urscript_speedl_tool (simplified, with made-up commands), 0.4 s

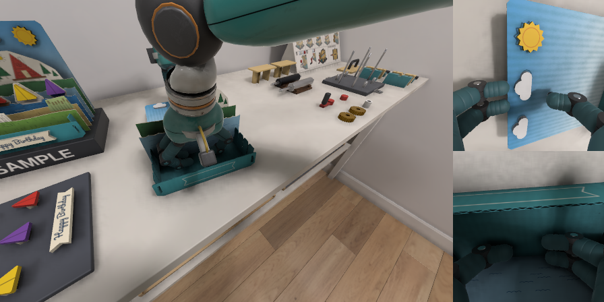R -59 230 227, -10 96 24, -92 0 -39, 32, tips 0 -25 127, 12 21 125, -12 26 131. L -137 194 416, 9 98 -17, 41 -19 -89, 39, tips 0 28 129, 12 -28 131, -12 -28 131. Base. Head 11 43. Camera 229, 0 68 73, 100 0 0

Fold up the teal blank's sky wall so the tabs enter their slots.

right: speedl(in_tool([0.000, 0.000, 0.000, 0.00, 0.00, 0.00]), a=5)
right: rq_move(182)
right: set_thumb([0.000, 0.000, 0.000])
right: set_index([0.000, 0.000, 0.000])
right: set_middle([0.000, 0.000, 0.000])
left: speedl(in_tool([-0.002, 0.064, -0.106, 0.00, 0.00, 0.00]), a=5)
left: rq_move(214)
left: set_thumb([0.000, 0.000, 0.000])
left: set_index([0.000, 0.003, -0.001])
left: set_middle([0.000, 0.003, -0.002])
set_base([0.000, 0.000, 0.000])
set_head([0.00, 0.00])
